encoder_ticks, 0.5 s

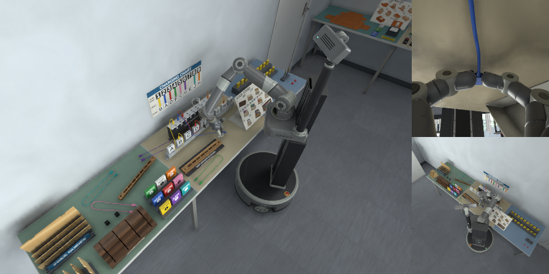R joints 27 67 50 104 150 -86 -24, 463 46 15, -42 -21 -88, 22 -97 12, 5, tips 0 -18 158, 30 115 165, 0 11 160, -30 115 165. Torso joints 798. Base. Camera 295 1301 1442, 15 -63 -76, -97 -23 0
2360,2809,2619,3230,3754,1067,1781,5,0,-18,158,30,115,165,0,11,160,-30,115,165,798,0,0,2048

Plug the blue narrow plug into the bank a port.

2311,2598,2667,3315,3743,1059,1935,0,0,-9,154,30,102,173,0,-2,153,-30,103,172,798,0,0,2048
